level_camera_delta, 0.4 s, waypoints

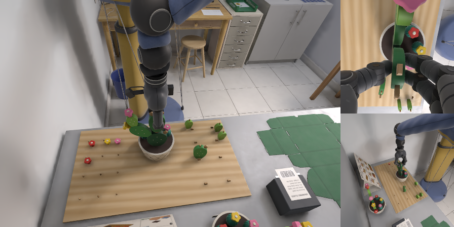R -23 498 413, 1 100 7, -14 -7 99, 10, tips 0 -17 175, 15 16 177, -15 15 178. Base. Camera 740, 3 75 66, 100 -4 0

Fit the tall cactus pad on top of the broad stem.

R500510501498497499490t500518492i500485494m500485494 B500500500
